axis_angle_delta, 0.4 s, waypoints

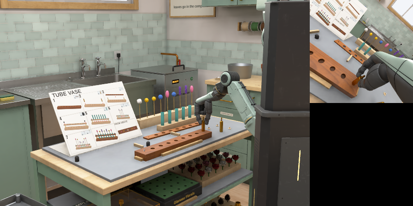R 419 248 95, 4 4 -100, 71 70 5, 0, tips 11 44 149, 30 66 150, 8 54 84, -14 50 74. Base. Camera -1382 484 592, 98 0 -22, 0 -100 -1

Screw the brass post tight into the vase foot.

position: 0.0 0.0 0.0; thumb: 1.3 1.2 -0.5; index: -0.5 -1.1 -0.5; middle: 0.0 0.0 0.0; ring: 0.0 0.0 0.0
base: 0.0 0.0 0.0
